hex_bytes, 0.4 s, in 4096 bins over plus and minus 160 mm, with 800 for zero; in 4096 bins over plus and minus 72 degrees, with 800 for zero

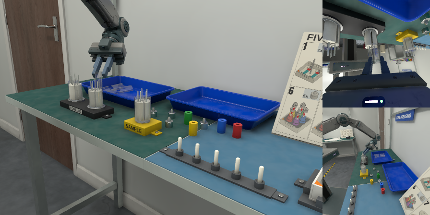R -186 176 857, -13 57 -81, 98 -3 -18, 21. Base. Camera 304, 1 31 95, 100 -2 0

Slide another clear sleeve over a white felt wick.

8057FA8067A58027C0AC4800800800
